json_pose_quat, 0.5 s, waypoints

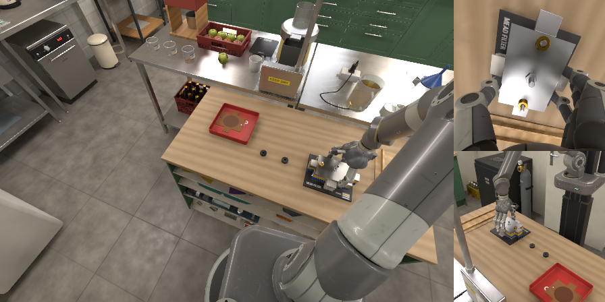R 547 -194 934, -1 6 -100, 99 10 0, 139, tips 0 -67 179, 30 70 179, 0 95 176, -30 56 179. Base. Camera 8 175 1730, 53 14 -83, 26 -97 0
{"arm": {"position": [0.547, -0.194, 0.934], "rotation": [0.023, -0.669, -0.743, -0.019], "gripper": 0.139, "thumb": [0.000, -0.067, 0.179], "index": [0.030, 0.070, 0.179], "middle": [0.000, 0.095, 0.176], "ring": [-0.030, 0.056, 0.179]}, "base": [0.000, 0.000, 0.000]}

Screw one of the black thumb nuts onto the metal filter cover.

{"arm": {"position": [0.547, -0.194, 0.932], "rotation": [0.022, -0.669, -0.742, -0.020], "gripper": 0.148, "thumb": [0.000, -0.075, 0.175], "index": [0.030, 0.075, 0.179], "middle": [0.000, 0.096, 0.176], "ring": [-0.030, 0.062, 0.179]}}
